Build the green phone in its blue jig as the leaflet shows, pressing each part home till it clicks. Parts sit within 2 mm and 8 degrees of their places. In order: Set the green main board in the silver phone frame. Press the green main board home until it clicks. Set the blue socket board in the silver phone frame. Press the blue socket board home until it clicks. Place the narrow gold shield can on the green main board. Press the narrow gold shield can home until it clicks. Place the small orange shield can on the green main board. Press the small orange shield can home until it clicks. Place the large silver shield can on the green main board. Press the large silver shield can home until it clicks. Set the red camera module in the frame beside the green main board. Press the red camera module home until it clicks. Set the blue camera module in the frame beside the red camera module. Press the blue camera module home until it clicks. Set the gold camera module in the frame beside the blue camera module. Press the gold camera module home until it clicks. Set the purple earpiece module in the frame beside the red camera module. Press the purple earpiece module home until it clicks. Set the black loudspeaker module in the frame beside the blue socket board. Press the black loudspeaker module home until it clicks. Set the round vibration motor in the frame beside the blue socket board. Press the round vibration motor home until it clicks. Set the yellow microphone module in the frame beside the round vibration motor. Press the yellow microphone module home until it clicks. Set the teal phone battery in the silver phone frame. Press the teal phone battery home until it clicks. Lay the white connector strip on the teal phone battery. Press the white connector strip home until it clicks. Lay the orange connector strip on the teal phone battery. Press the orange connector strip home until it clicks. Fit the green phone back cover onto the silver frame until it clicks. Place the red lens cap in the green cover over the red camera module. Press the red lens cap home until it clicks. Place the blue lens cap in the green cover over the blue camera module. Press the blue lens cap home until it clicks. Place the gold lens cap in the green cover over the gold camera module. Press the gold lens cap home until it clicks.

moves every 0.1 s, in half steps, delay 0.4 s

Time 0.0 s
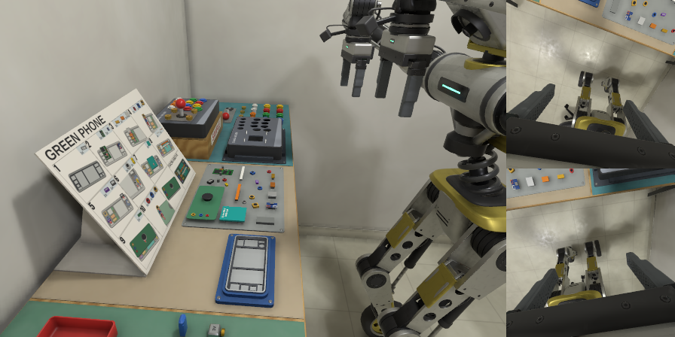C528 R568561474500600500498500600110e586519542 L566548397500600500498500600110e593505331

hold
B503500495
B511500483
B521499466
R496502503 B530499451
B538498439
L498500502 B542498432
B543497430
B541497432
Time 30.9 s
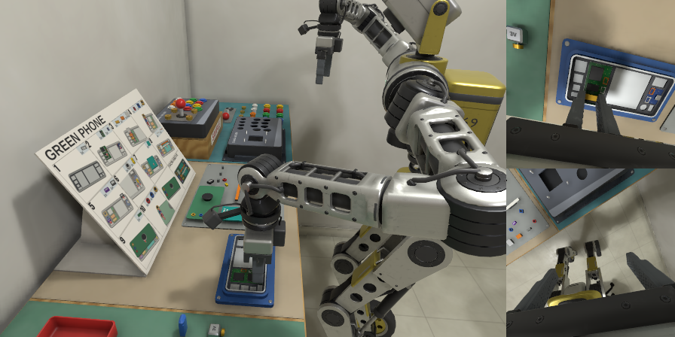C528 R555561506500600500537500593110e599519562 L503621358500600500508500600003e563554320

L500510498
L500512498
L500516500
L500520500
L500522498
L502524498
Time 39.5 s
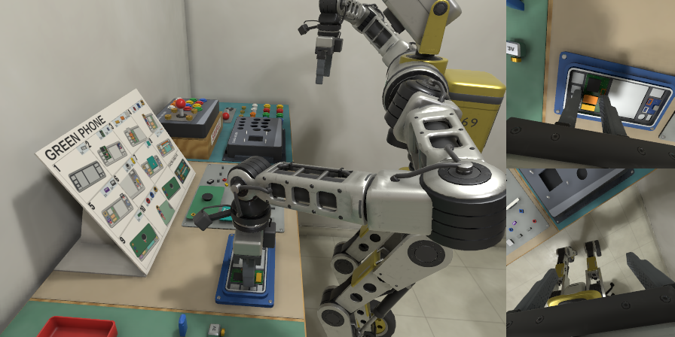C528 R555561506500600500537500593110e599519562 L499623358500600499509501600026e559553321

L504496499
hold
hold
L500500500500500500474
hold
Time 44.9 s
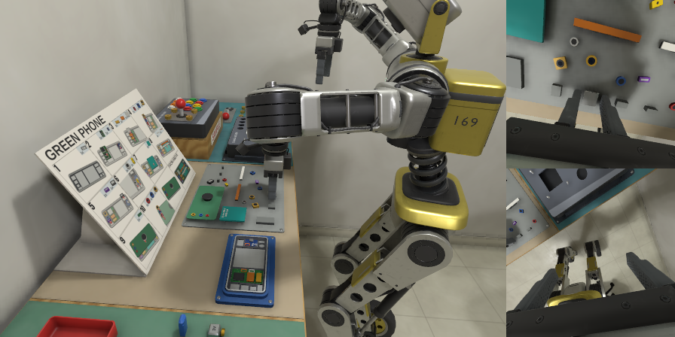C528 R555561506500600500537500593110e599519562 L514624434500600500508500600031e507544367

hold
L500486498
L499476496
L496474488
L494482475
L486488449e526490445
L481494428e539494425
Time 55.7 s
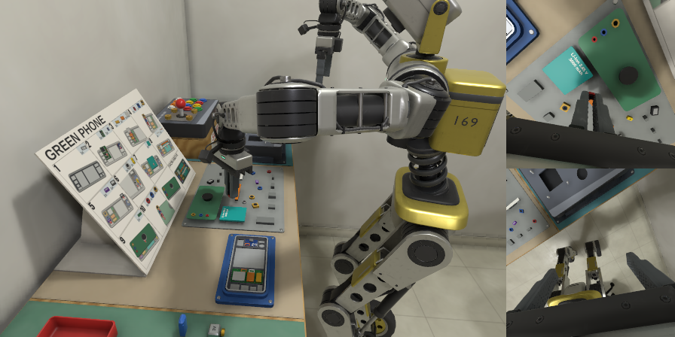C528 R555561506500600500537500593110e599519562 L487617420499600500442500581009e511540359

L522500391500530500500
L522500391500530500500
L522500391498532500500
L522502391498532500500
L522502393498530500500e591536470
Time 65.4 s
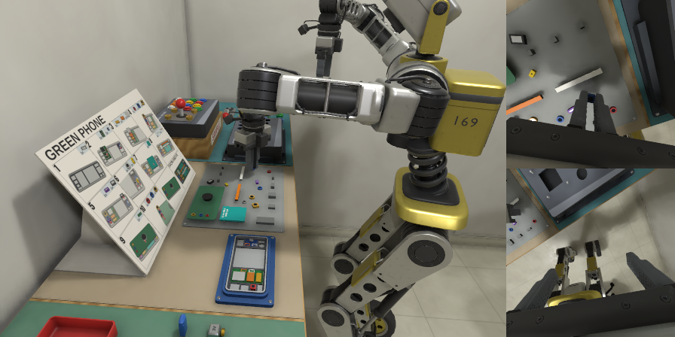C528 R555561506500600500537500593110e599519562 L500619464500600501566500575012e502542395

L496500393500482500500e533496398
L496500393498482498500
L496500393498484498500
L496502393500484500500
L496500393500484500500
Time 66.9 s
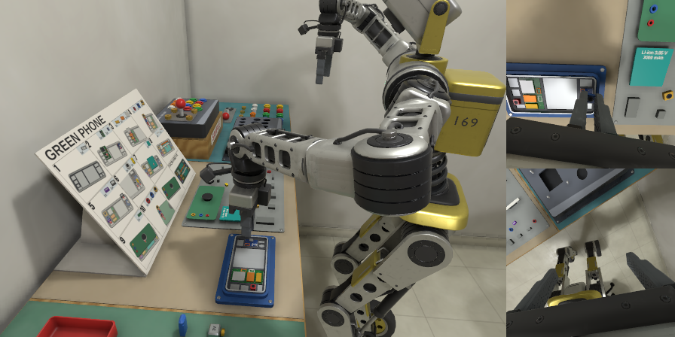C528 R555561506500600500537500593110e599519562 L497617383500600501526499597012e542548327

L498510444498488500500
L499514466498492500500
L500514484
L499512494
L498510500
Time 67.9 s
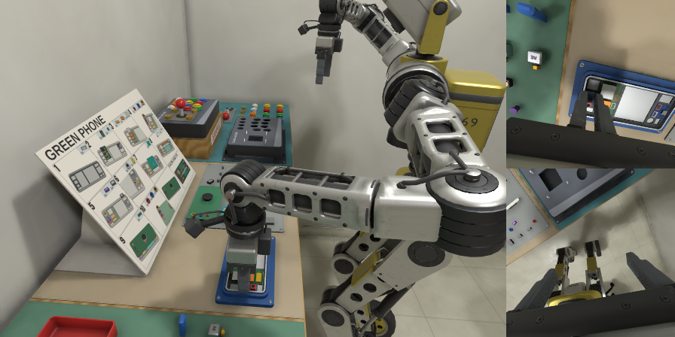C528 R555561506500600500537500593110e599519562 L496621352500600500508500600012e560555321

L502500500
L500502500
hold
L500502500
hold
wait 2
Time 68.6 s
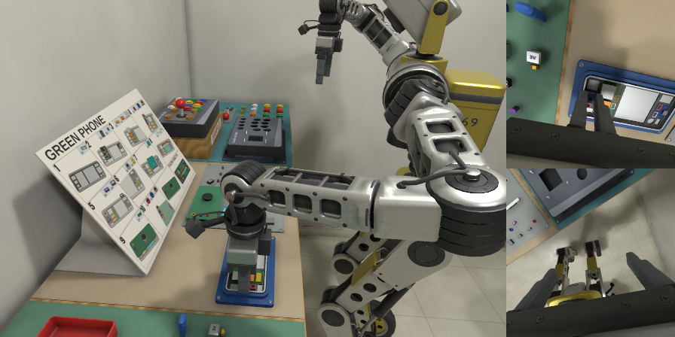C528 R555561506500600500537500593110e599519562 L496622352500600500508500600012e560555321

L500500500500500500510
L500500500500500500506
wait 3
L500498500
L500494500
hold
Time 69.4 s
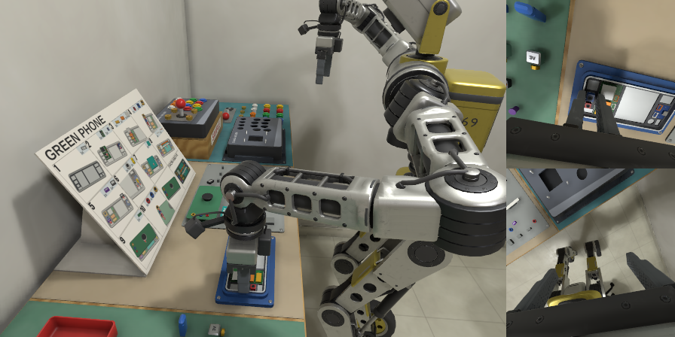C528 R555561506500600500537500593110e599519562 L496622352500600500508500600018e560555321

L500498502
hold
L500500500500500500482
hold
hold
hold
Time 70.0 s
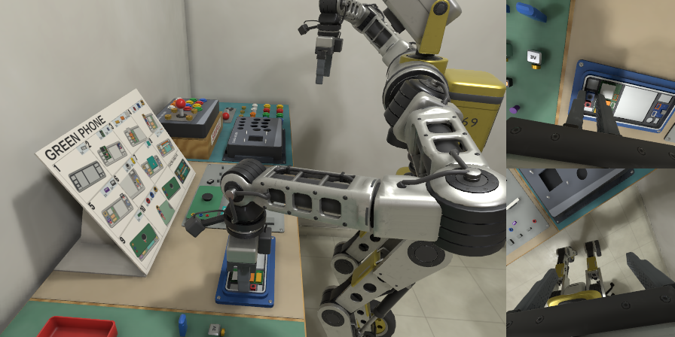C528 R555561506500600500537500593110e599519562 L496621353500600500508500600018e560555321

L500502500
L500506500
L500512500
L500514500
L500518500
L500522500
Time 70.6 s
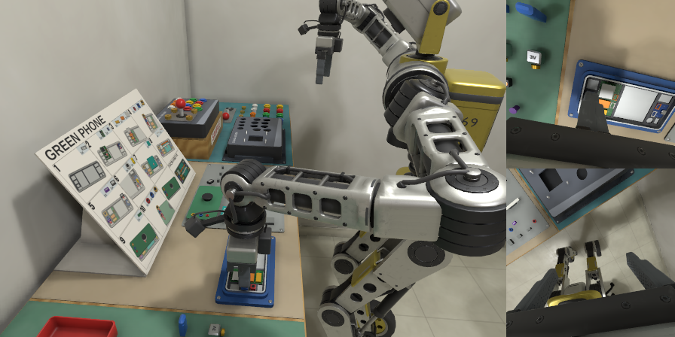C528 R555561506500600500537500593110e599519562 L496621353500600500508500600000e560555321

L500524500
hold
hold
L500504500
L500486502502500500525
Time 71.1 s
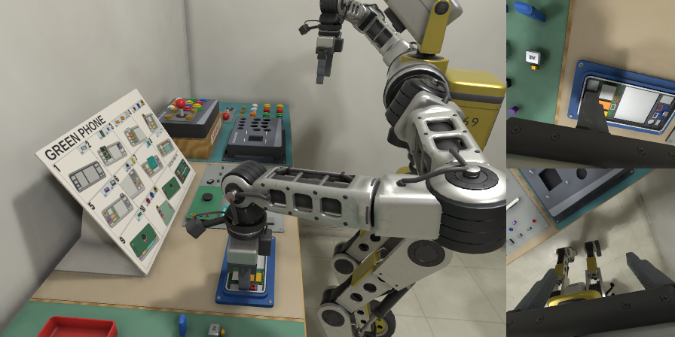C528 R555561507500600500537500593110e599519562 L496622352499600499508501600000e560555321

L502480514502496500500
L503482530500492500500
L504490554500488500500
L504496578500486500500
L506498596500484500500
L510498604500484500500
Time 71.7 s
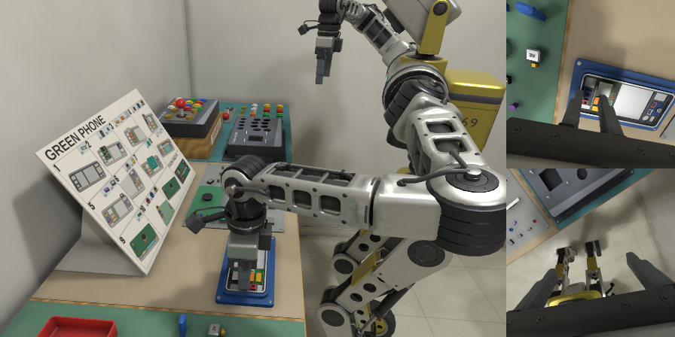C528 R555561506500600500537500593110e599519562 L497619354500600500506500600025e560555321

L510500608502484500500
L508500608502484500500
Re500500500 L508500608502484500500e415468551
L508500608500484500500
L508498608500484502500
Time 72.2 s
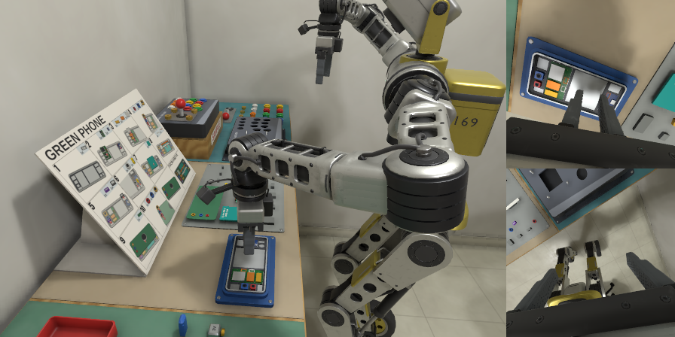C528 R555561506500600500537500593110e599519562 L498618377500600499492501600025e548550324

L510500606502484500500
L506502594502484500500
L504502578502486500500e449484566
L505502558502490500500
L503500536500494500500
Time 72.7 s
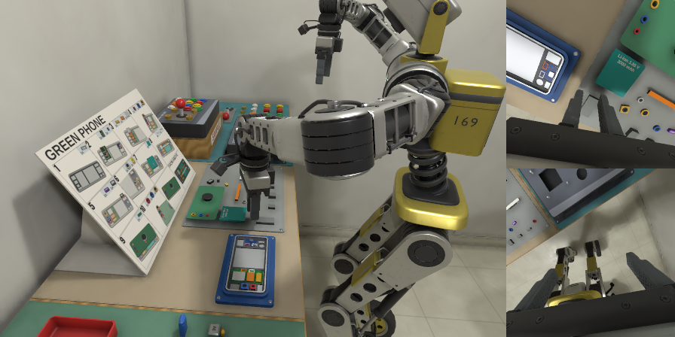C528 R555561506500600500537500593110e599519562 L501618406500600499478500598025e526543339

L502502516
hold
hold
hold
hold
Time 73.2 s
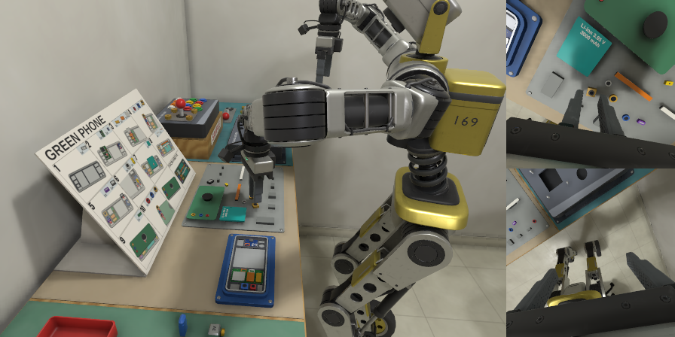C528 R555561506500600500537500593110e599519562 L502619422500600499469501595025e513539355

L500512500
L500522500500502500500
L500526498
L502522498
L500516500
L500510500
L500506500
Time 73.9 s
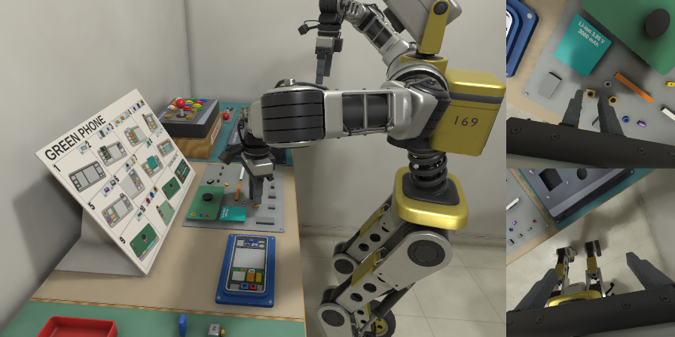C528 R555561506500600500537500593110e599519562 L502621422500600500469500595025e513540356

hold
hold
L500500500500500500483
hold
hold
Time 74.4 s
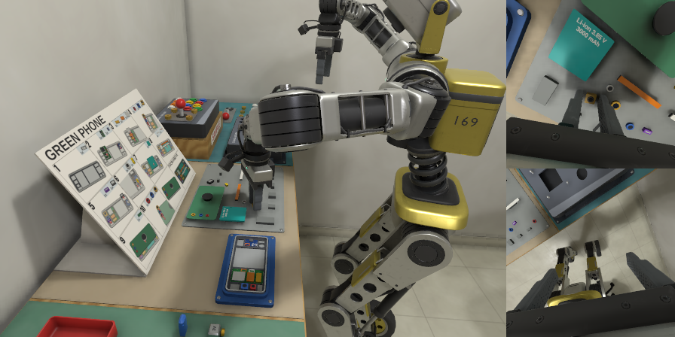C528 R555561506500600500537500593110e599519562 L502625422500600500470500595025e512542356

hold
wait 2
L500486500
L500474498
L498470486500504500500
L496474470500508500500
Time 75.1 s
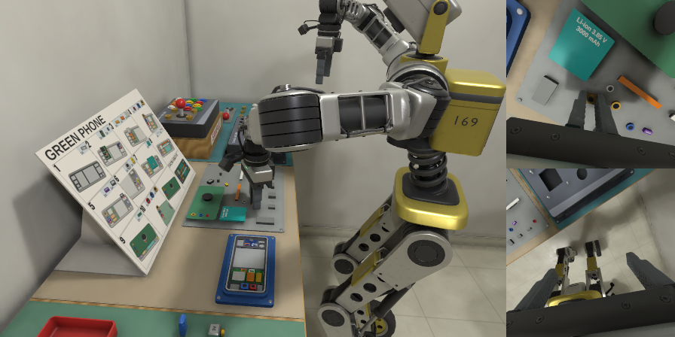C528 R555561506500600500537500593110e599519562 L502625422500600500470500595015e512542356

L492480447500512500500
L489488425500514500500
L486494405500514500500
L484498397500514500500
L484500393500516500500
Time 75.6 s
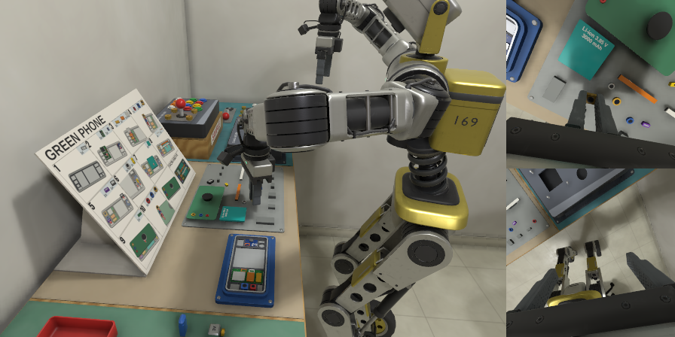C528 R555561506500600500537500593110e599519562 L501619419500600500472500596015e515541352

L484500391498516500500
L484500391498516500500
L484500393498516500500
L484500393498516500500
L484502395500516500500e561526479
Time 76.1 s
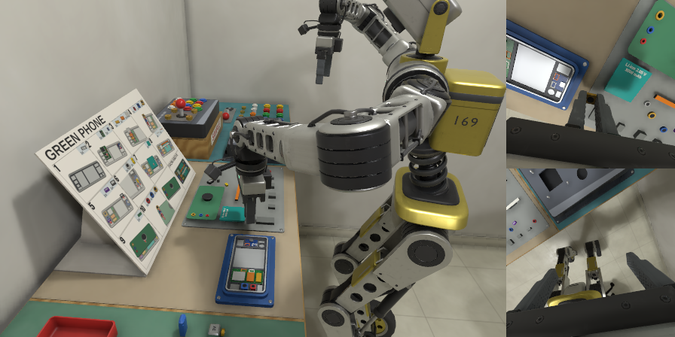C528 R555561506500600500537500593110e599519562 L498618395500600501486499599015e532545333

L486504407500514500500e548524483
L486506423498512500500e531520491
L492510445498510500500e517508495
L495514464500508500500
L497514482
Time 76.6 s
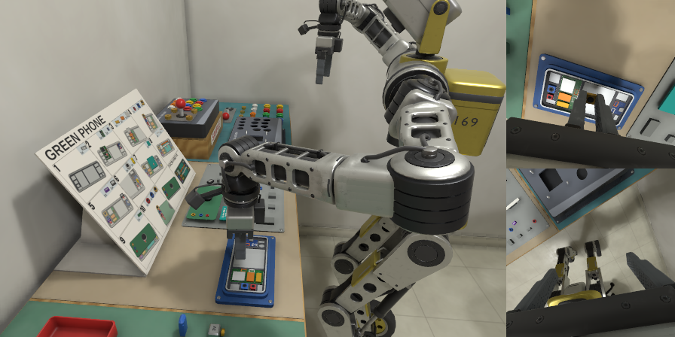C528 R555561506500600500537500593110e599519562 L494618366500600501500499600015e551551323

L499512494
L498508500
L500506500
hold
hold
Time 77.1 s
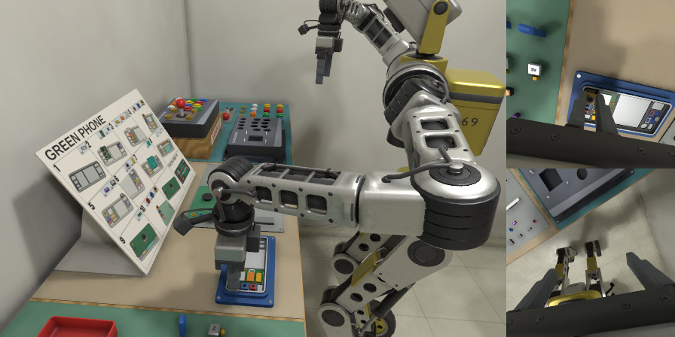C528 R555561506500600500537500593110e599519562 L492620353500600501508499600015e556554322

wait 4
L502502500
hold
hold
L500502500500500500500
L500502500500500500510
L500502500500500500505
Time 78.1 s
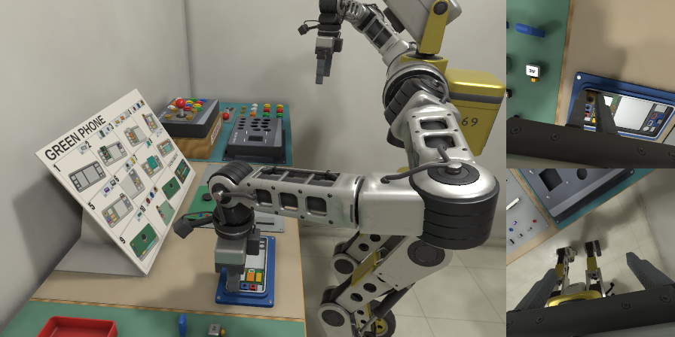C528 R555561506500600500537500593110e599519562 L492622353500600500508500600015e556554322

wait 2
L500500502
L500496500
hold
L500496502
hold
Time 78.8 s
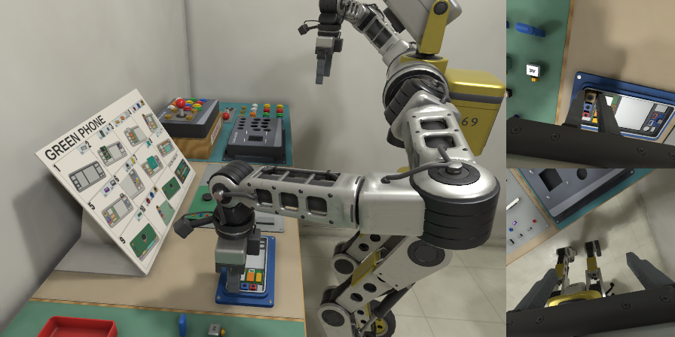C528 R555561506500600500537500593110e599519562 L492622353500600500508500600020e556554322

L500498502500500500480
L500500500
hold
hold
L500502500
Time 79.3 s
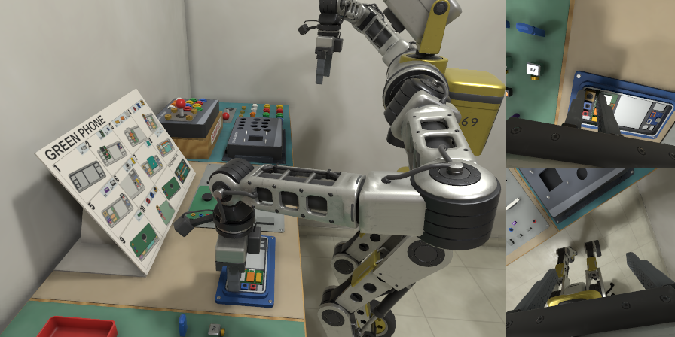C528 R555561506500600500537500593110e599519562 L492621353500600500508500600020e556554322

L500506500
L500512500
L500516500
L500520500
L500522498
L500524498
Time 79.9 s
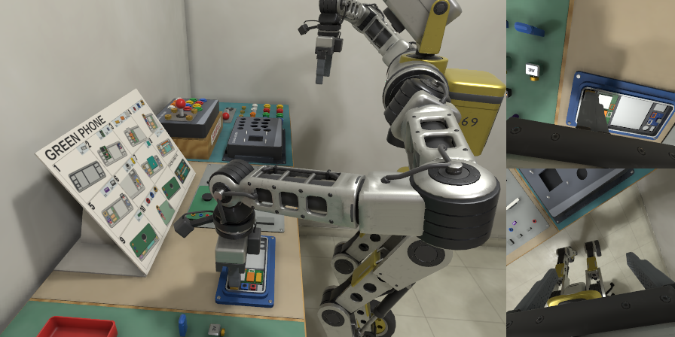C528 R555561506500600500537500593110e599519562 L492622353500600500508500600000e556554322

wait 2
L500504498
L500488500500500500525
L502480512500498500500
L504480530
L506490554500496500500
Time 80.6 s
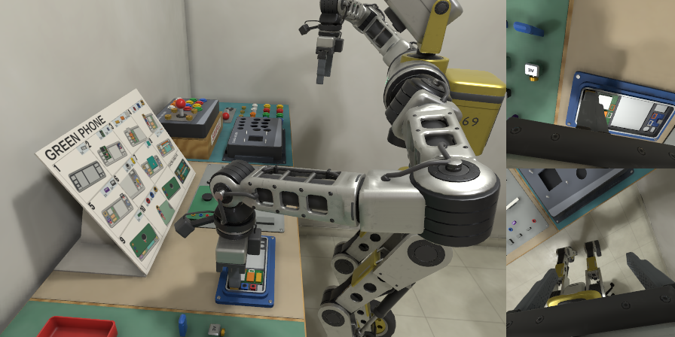C528 R556561507500600500537500593110e599519562 L492622353500600500508500600000e555553322

L509496573500496500500
L509498590500496500500
L511500599500496500500
L512500603500494500500
L512500605502494500500
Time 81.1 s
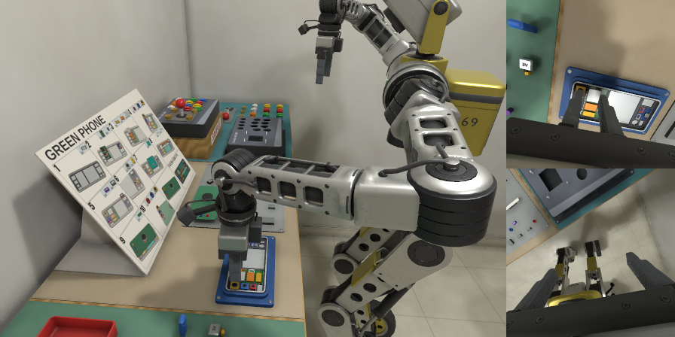C528 R555561506500600500537500593110e599519562 L493619359500600500506500600025e554553322

L512500605502494500500
L514500603
L514500603500496500500
L512500603502494500500
L512500603502494500500e432480575
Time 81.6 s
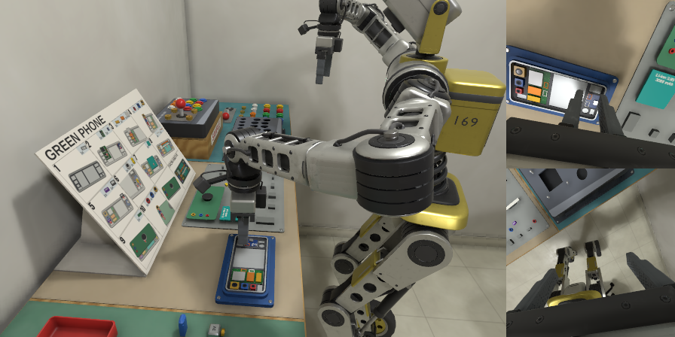C528 R555561506500600500537500593110e599519562 L495618385500600500501500600025e538547329

L512500603500494500500e434480587
L512498603500496500500e441486592
L512500603502496500500e449494593
L512500603502494500500e456496598
L513500601e464498598
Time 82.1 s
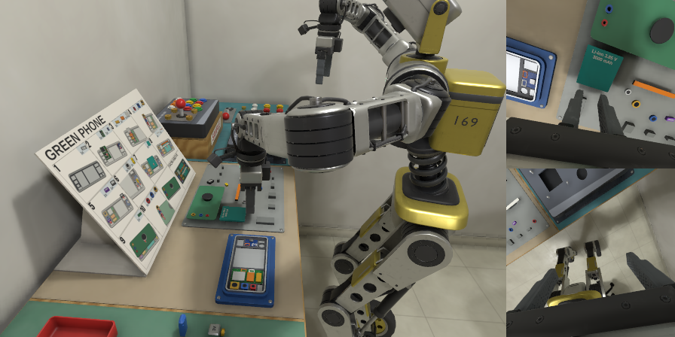C528 R555561506500600500537500593110e599519562 L499619412500600500497500600025e519542346

L511502589500496500500
L509502575500496500500
L506502554502496502500
L503504534
L500502516
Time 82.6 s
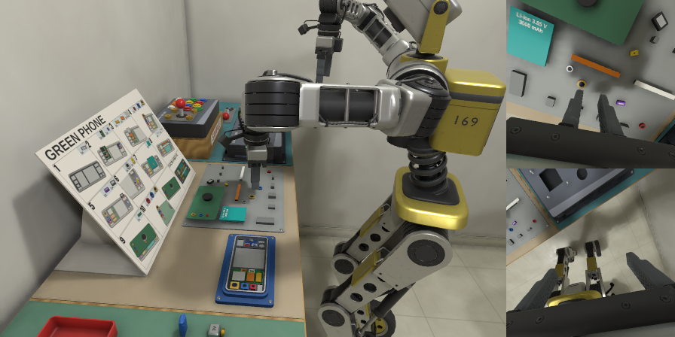C528 R555561506500600500537500593110e599519562 L502619440500600500492500600025e506540372

L501500506500500500500
L500500500
hold
hold
hold
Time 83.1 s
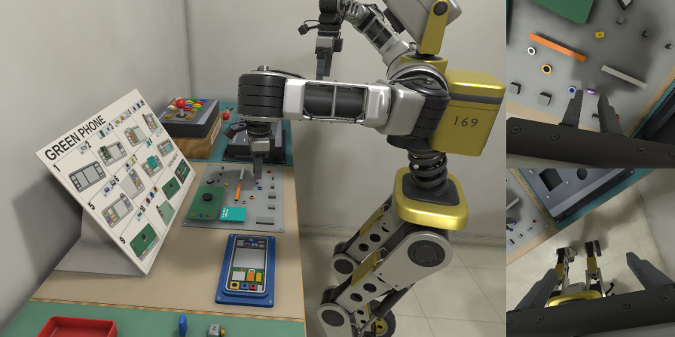C528 R555561506500600500537500593110e599519562 L503619453499600500490500599025e503541384

hold
L498500498
hold
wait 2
L500510500
L500522498
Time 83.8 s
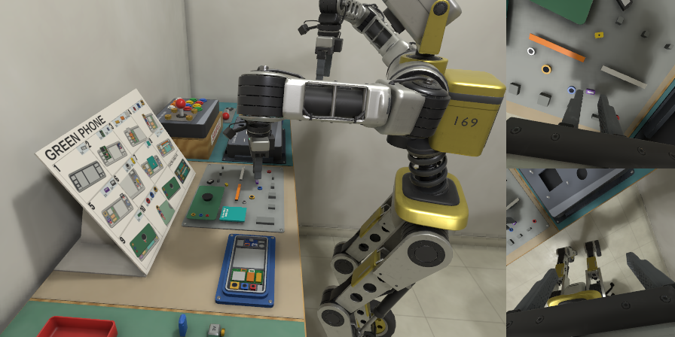C528 R555561506500600500537500593110e599519562 L503619453500600500490500599025e503541384

L500526498
L500522500
L500514502
L500508500
L498504500
hold
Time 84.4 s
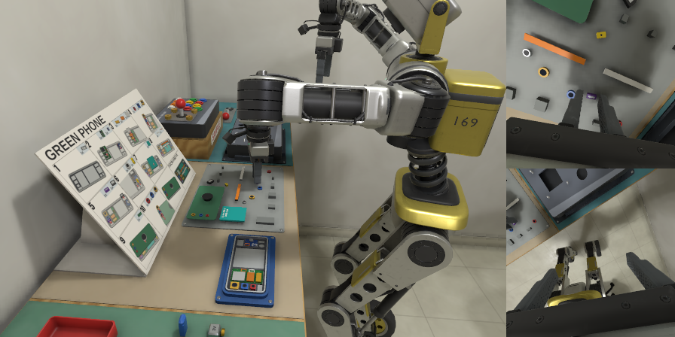C528 R555561506500600500537500593110e599519562 L503623452500600500490500599025e503543384

L500500500
L502500500500500500483
hold
hold
hold
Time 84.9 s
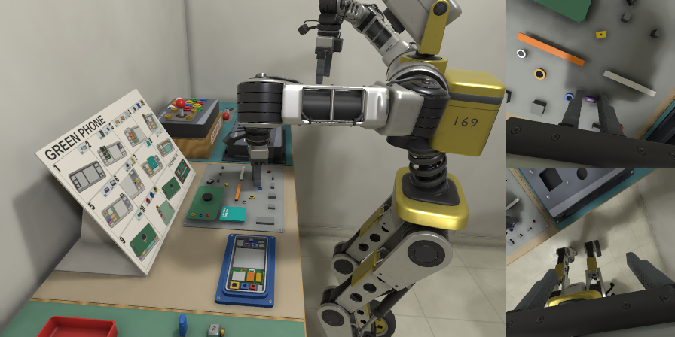C528 R555561506500600500537500593110e599519562 L503625452500600500490500599025e503544385

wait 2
L500486500
L500474498
L498470488e504478483
L500474472500502500500e506480473
L500478447500504498500e511486450
L501486425500504498500e518492429
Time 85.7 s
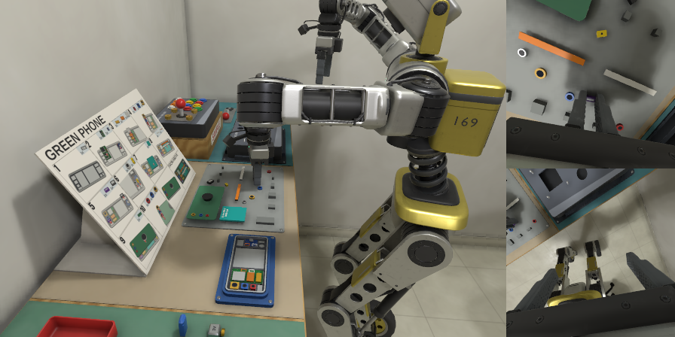C528 R555561506500600500537500593110e599519562 L503624452500600500490500599015e503544385

L500494409500504500500e527496411
L501500399500506500500e536502406
L499500397498506500500
L500500395498506500500
L501500397
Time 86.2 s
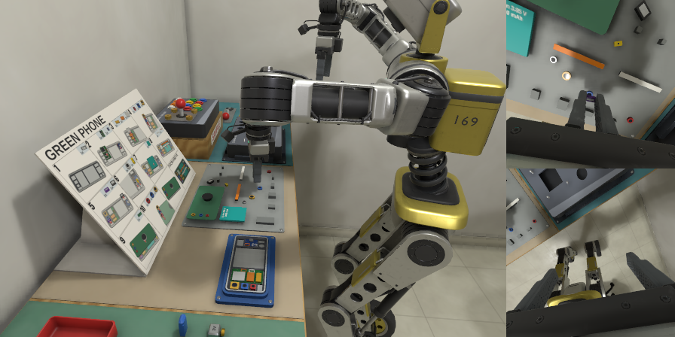C528 R555561506500600500537500593110e599519562 L503618442500600500492500600015e505540373

L500502395500504500500
L500502395498506500500
L501500397
L499500397498504500500
L499500397500504500500
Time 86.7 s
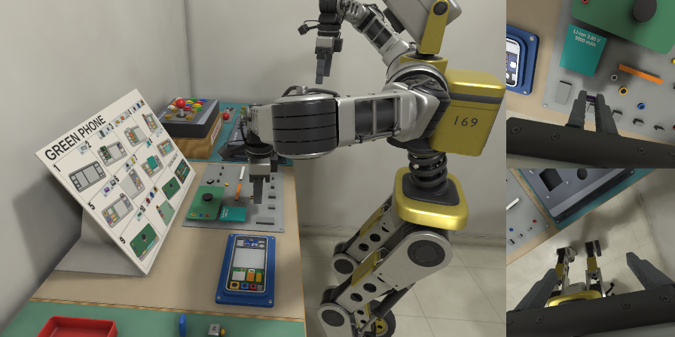C528 R555561506500600500537500593110e599519562 L503617415500600500497500600015e518542347

L500500395500506500500
L500500395
L501500397498504498500e583534473
L499500399498506498500e572530481
L498504409500506500500e559522489
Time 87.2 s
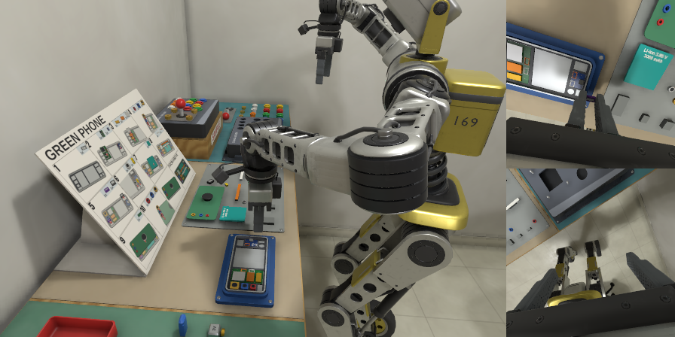C528 R555561506500600500537500593110e599519562 L503618387500600501501499600015e542548327

L501508423498504500500e545514493
L500510445e530506496
L499512466498502500500e516504498
L500514484500502500500
L499512496
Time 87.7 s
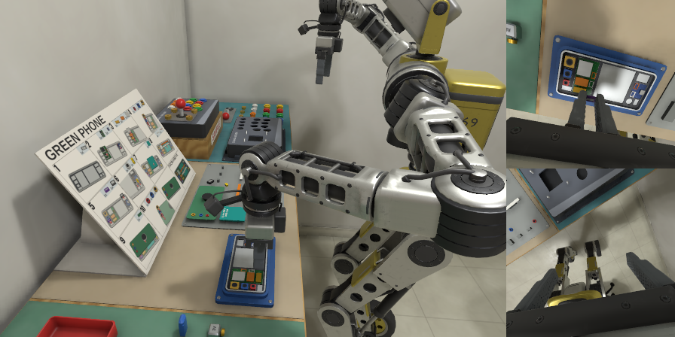C528 R555561506500600500537500593110e599519562 L503618361500600501506499600015e563556320

L500510500
L500506500
hold
hold
hold
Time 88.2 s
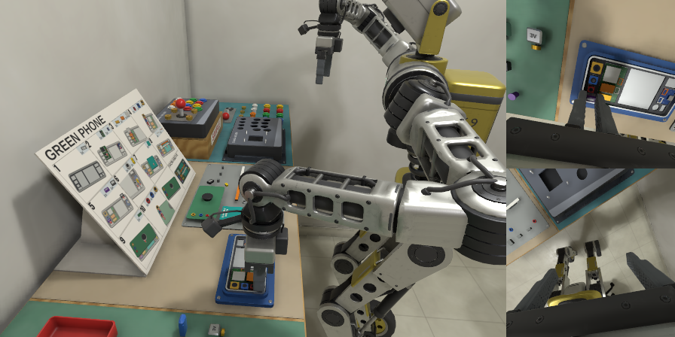C528 R555561506500600500537500593110e599519562 L503621352500600500507500600015e567557320

hold
hold
L500500502
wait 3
L500500500500500500510
L500500500500500500505
hold
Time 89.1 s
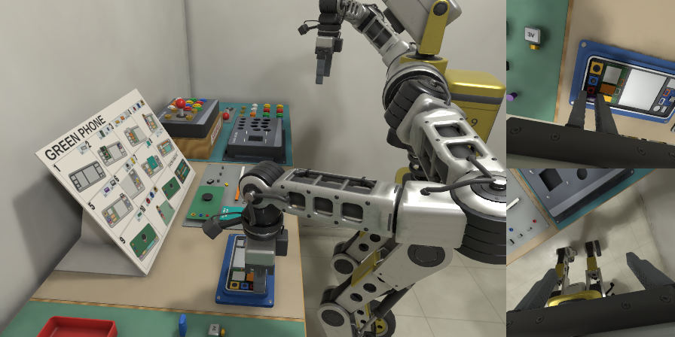C528 R555561506500600500537500593110e599519562 L503622352500600500507500600015e567557320

hold
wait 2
L500496500501500510500
L498492500501500520500
L494494501502500528500
L486498502503500532500
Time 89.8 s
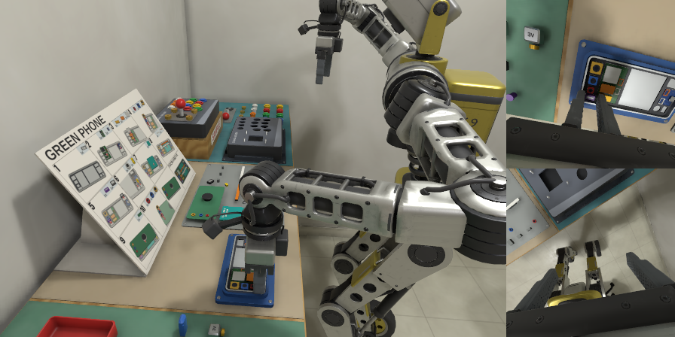C528 R555561506500600500537500593110e599519562 L503622352500600500507500600020e567557320

L488500500501500522500
hold
hold
L500500500500500500480
hold
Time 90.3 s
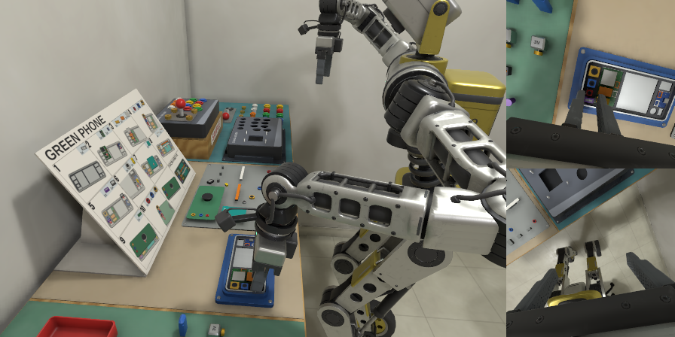C528 R555561506500600500537500593110e599519562 L502621353479598502507500600020e576559319

hold
hold
hold
L500504500
L500510500
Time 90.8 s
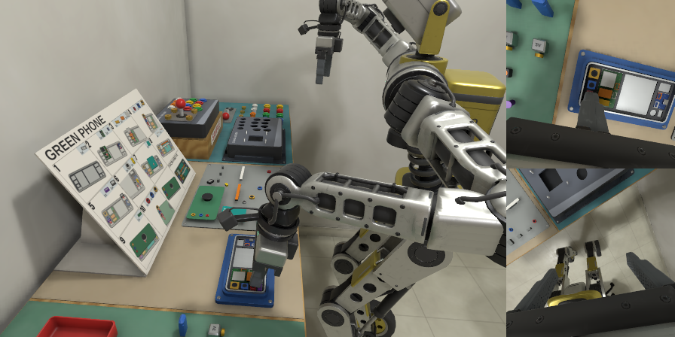C528 R555561506500600500537500593110e599519562 L501621353478598501507500600000e578560320

L500514500
L502516500
L502520500
L502522500e498508502
L502524500
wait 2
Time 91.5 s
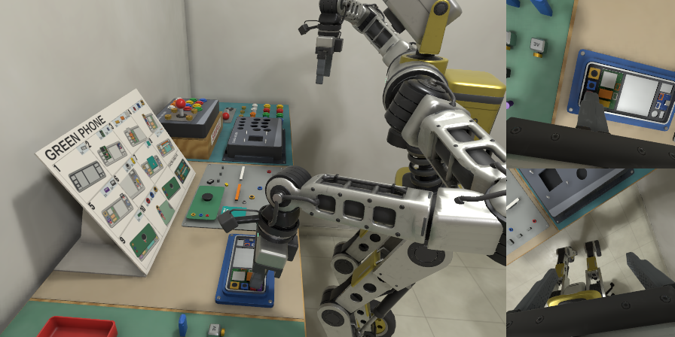C528 R555561506500600500537500593110e599519562 L501622353477597501507500600000e578559320

L502504500
L500486502502500498529
L496480513500504498500
L492482529499508496500
L484492553499510494500
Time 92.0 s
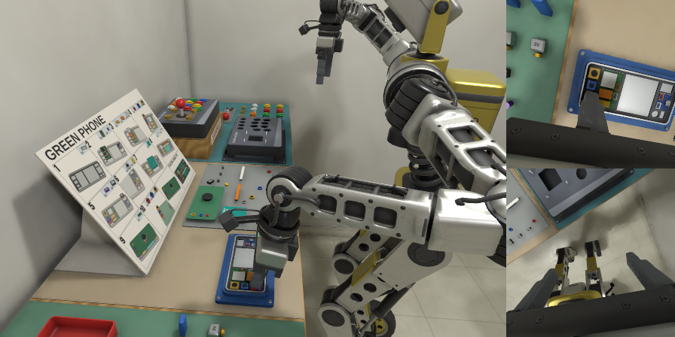C528 R555561507500600500537500593110e599519562 L501622353477597501507501600000e578560320

L475496573499512494500
L469498592499514494500
L467500600499514494500
L467500604497512494500
L465500604497512496500
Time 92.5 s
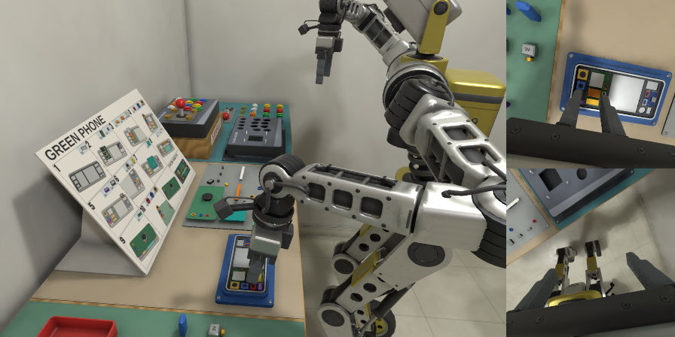C528 R555561506500600500537500593110e599519562 L500619359480598502512501599029e571558320

L465500604499514496500
L465500604499514494500e396462572
L467498604499514494500e402462586
L465498604499514494500
L465500604499514494500
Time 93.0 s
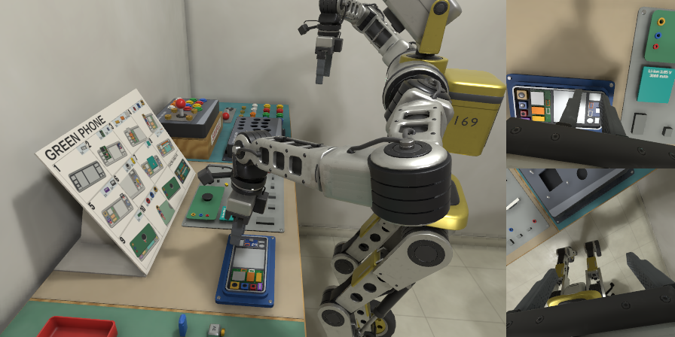C528 R555561506500600500537500593110e599519562 L491618384486599502524502597029e541548327

L466500606499514494500
L467500604499512494500
L467500604499512496500
L467500604499514496500e461504603
L467500602499514494500e469504606
